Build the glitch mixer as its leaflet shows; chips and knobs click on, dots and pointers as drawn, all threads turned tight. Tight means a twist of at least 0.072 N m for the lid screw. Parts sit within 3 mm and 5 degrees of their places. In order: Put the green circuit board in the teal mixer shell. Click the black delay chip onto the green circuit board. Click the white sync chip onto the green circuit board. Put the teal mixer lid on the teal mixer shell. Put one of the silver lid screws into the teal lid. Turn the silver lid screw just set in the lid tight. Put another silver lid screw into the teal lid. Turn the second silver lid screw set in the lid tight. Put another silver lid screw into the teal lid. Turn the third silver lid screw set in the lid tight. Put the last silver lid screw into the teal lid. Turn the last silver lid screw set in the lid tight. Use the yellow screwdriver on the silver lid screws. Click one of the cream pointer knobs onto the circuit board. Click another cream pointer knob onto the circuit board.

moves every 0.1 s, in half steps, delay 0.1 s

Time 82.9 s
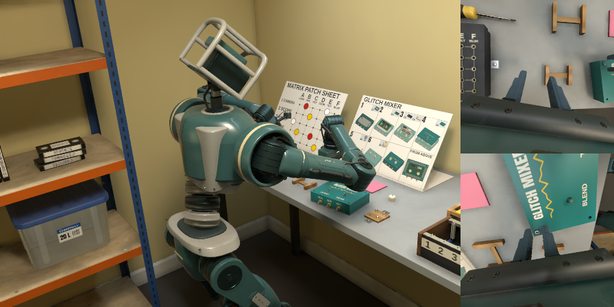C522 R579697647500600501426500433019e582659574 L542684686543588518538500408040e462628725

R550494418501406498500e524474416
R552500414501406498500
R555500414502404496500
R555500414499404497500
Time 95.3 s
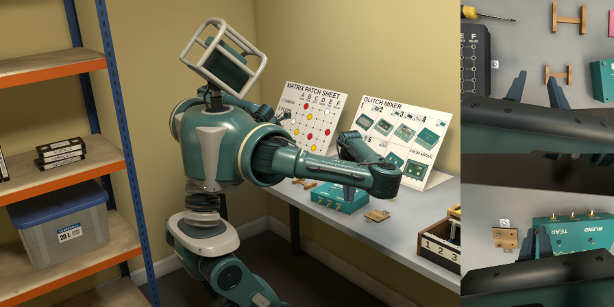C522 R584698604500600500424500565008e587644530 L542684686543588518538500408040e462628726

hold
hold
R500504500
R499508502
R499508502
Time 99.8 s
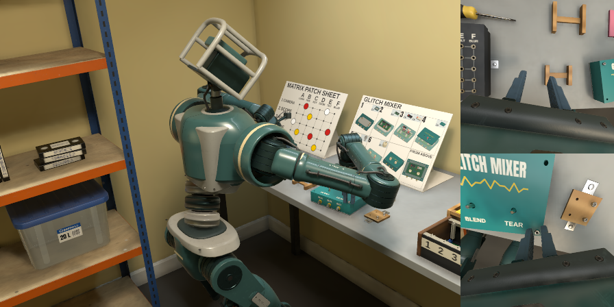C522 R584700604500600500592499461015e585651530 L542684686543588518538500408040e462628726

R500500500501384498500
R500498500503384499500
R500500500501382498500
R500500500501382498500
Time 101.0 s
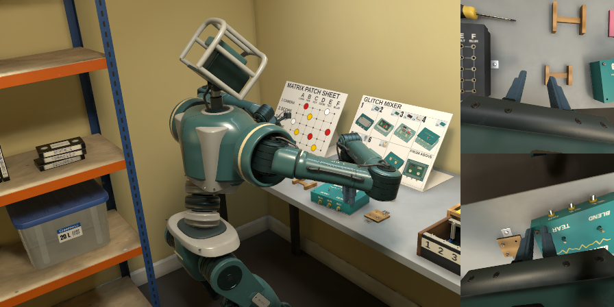C522 R584700604500600500435500576015e587646530 L542684686543588518538500408040e462628725

R500500500501400498485
R500500500500482500500
R500498500499570502500
R500500500499610502500
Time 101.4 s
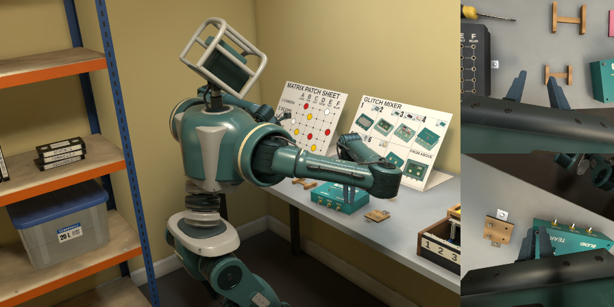C522 R584700604500600500412500547008e587644530 L542684686543588518538500408040e462628726

R500500500499618502500
R500500500499616502500
R500498500499616502500
R500498500499618502500e500502500
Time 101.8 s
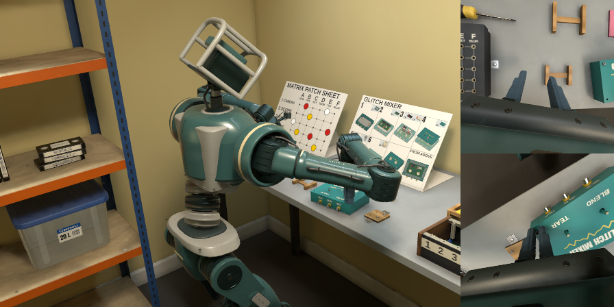C522 R584700604500600500481500598008e586646530 L542684686543588518538500408040e462628726

R500500500499618502500
R500500500499616502500
R500500500499616502500
R500498500498616504500
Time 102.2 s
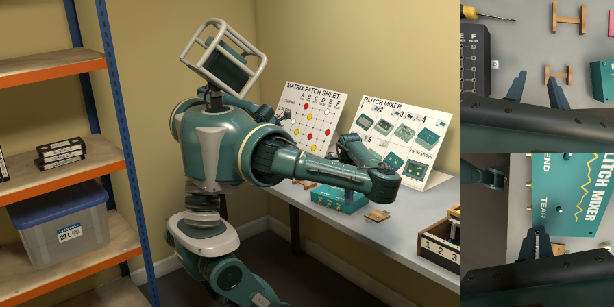C522 R584700604500600500565500576008e586648530 L542684686543588518538500408040e462628726

R500498500498618504500
R500500500499618502500
R500500500499616502500
R500498500499616502500e499502497
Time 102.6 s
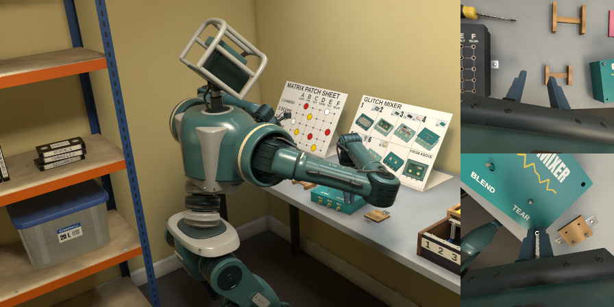C522 R584700604500600500600500497008e586650530 L542684686543588518538500408040e462628725

R500498500499618502500
R500500500499616502500
R500500500498616504500
R500498500498616504500
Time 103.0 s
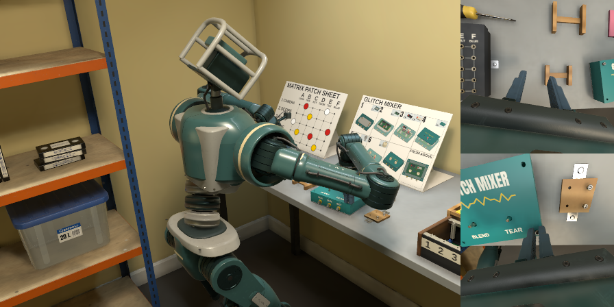C522 R584700604501600500560500420008e585652530 L542684686543588518538500408040e462628725

R500498500499618502500
R500498500499618502500
R500498500499616502500
R500498500499616502500e498506499
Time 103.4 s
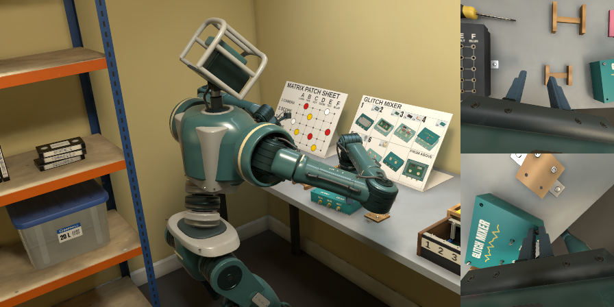C522 R584700604500600500475500403008e584655531 L542684686543588518538500408040e462628725

R500500500499616502500
R500498500498618504500
R500498500498610504500
R500500500499568502500
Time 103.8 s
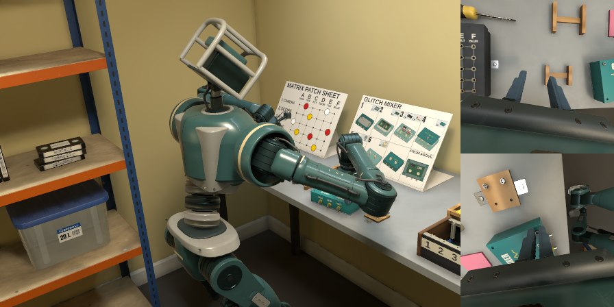C522 R584700604500600500409500458008e583657531 L542684686543588518538500408040e462628725

hold
hold
R500498500500500500500
hold
R500498500500492500510
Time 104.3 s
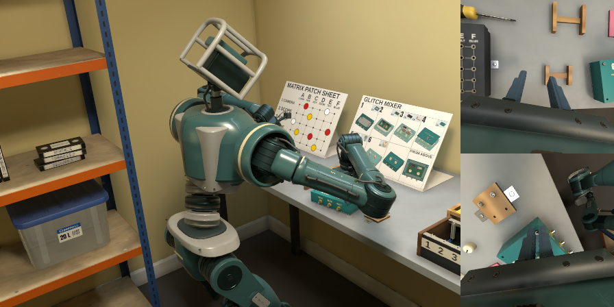C522 R584700604500600500403500476008e583658531 L542684686543588518538500408040e462628725

R500498500501450498507
R500498500501406498500
R500500500501388498500
R500502500501384498500
